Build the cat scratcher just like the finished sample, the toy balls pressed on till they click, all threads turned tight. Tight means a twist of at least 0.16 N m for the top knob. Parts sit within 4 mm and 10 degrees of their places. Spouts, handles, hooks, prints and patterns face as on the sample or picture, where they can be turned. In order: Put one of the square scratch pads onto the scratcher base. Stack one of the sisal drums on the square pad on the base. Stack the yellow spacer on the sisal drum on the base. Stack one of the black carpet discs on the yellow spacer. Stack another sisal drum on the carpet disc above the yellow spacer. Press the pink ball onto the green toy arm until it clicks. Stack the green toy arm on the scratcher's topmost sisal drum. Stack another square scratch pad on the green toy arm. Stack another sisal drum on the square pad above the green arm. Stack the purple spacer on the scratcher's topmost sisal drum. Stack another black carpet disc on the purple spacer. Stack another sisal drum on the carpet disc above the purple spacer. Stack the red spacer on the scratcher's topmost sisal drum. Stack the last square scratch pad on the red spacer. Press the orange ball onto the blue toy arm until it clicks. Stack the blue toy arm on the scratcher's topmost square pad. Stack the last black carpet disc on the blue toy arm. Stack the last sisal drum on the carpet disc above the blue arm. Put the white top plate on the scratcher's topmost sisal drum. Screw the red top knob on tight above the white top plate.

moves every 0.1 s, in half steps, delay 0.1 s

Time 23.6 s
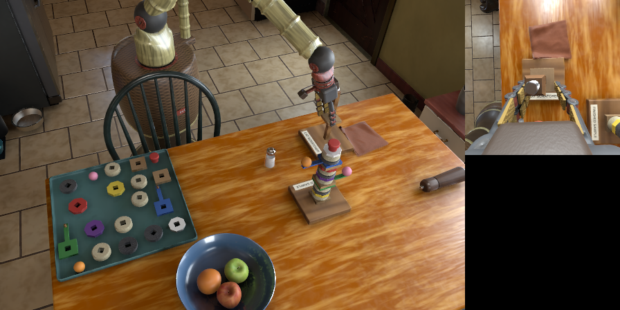C547 R593748529527595512534502406055e496632571

R497578500
R497574500
R497552500
R497528500499500499516
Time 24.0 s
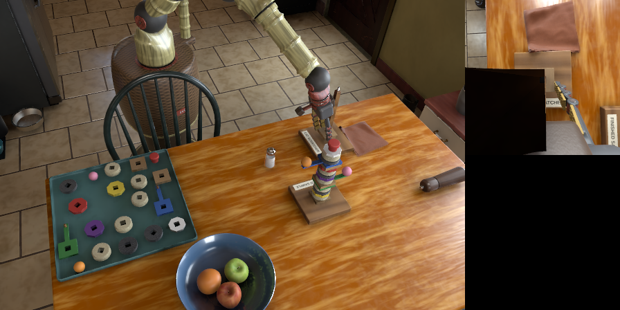C547 R593769529528595512534502406055e501643568

R497508500
hold
hold
R496500502
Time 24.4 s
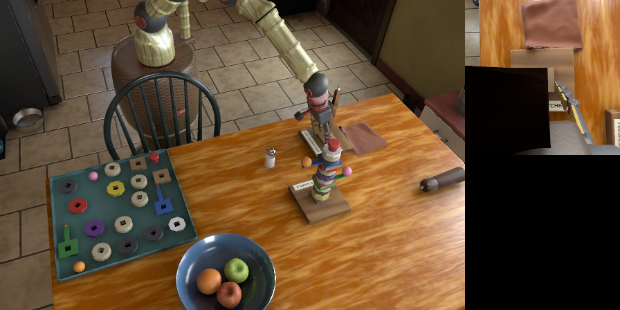C547 R593771529528595512534501406061e501644567

hold
hold
hold
hold
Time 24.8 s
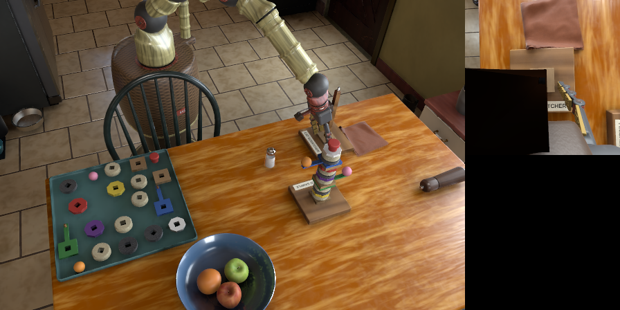C547 R593771529528595512534501406071e501644567

R487488496
R474478493
R454458485
R434446481501500499494
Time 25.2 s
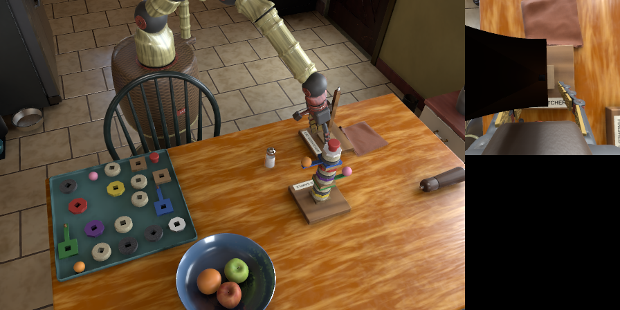C547 R591770528528595512534501406071e499642567

R414448482
R400460491500502500500
R392474500500506500500
R390484506501512501500
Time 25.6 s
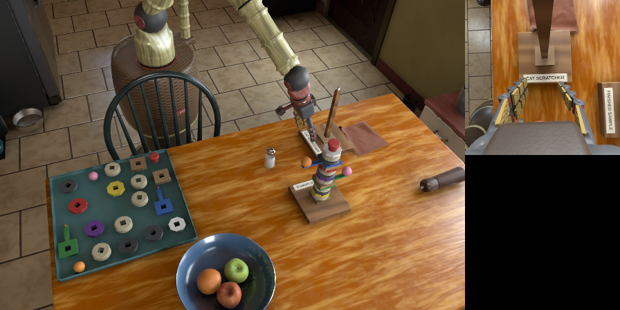C547 R574760524529595512534501406069e487629568

R389490510501516501500
R390490509500520500500
R389488507500522500500
R389488507501524499500
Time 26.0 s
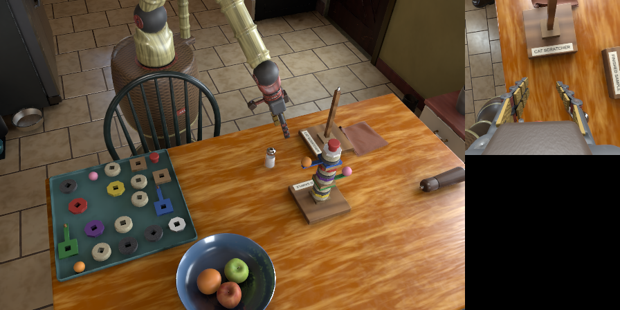C547 R547757526532595507520501402065e469616573

R387490506501524499500
R387492503500524500500
R388492499500524500500
R389492497500526500500
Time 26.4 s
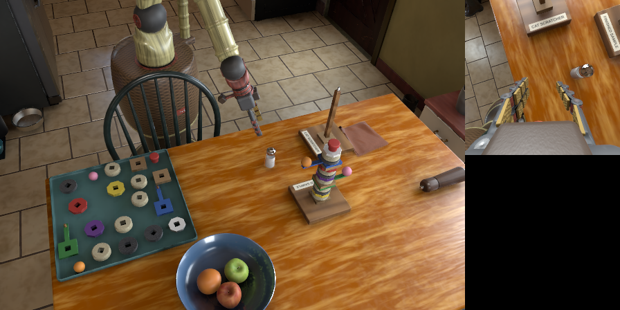C547 R522756527534594501502501400065e454609578

R389492494500526500500
R388494490500526500500
R387496487500526500500
R390496485499528499500
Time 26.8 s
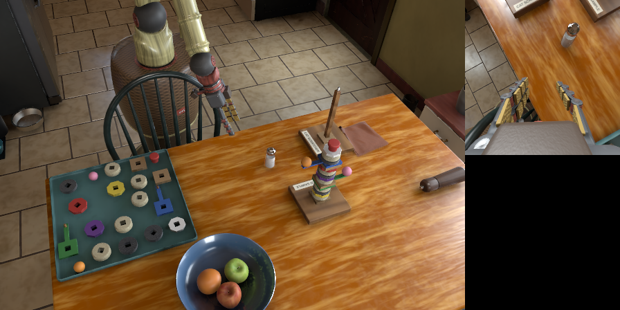C547 R501755526535593496485501401065e444606583

R390496482499528499500
R390496479499526499500
R391496475500526500500
R389498470499528501500
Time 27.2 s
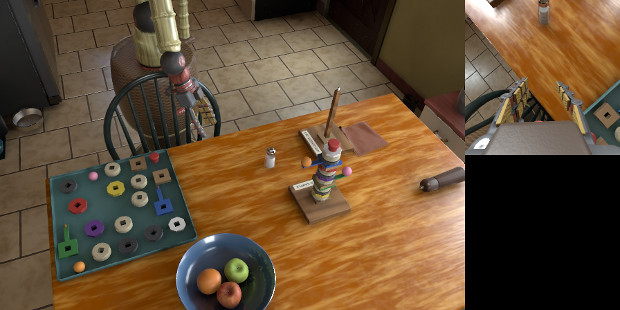C547 R474754522536592487464501407065e431605589

R392500467497528500500
R393500466497528500500
R393500463499528501500
R394500456499528501500
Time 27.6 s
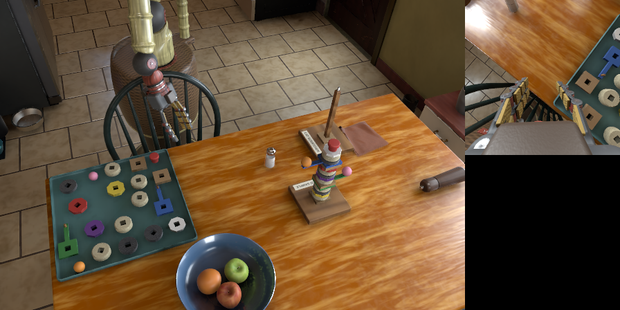C547 R454755516534592480447501415065e425606590

R396502454497530500500
R397504453497530500500
R398502449497528500500
R400504447497528500500
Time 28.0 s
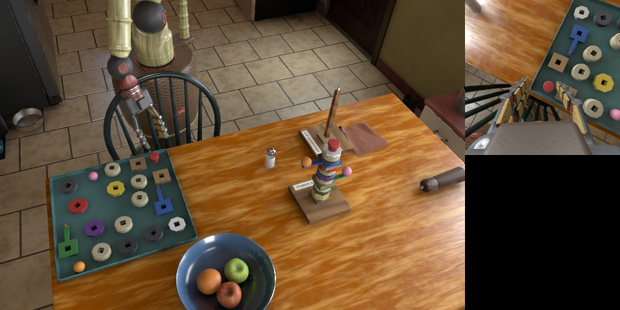C547 R431756506530591472431501428065e418608587

R400510450499524501500
R401516454499520501500
R405524463499514501500
R415528475497510503500
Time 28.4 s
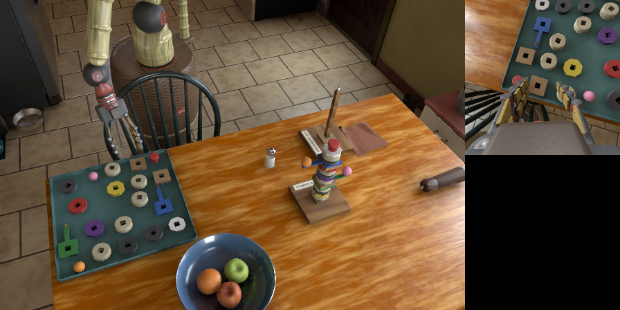C547 R407759495525591466418501442065e407614577

R440524486
R464514492499502501500
R484504497
hold
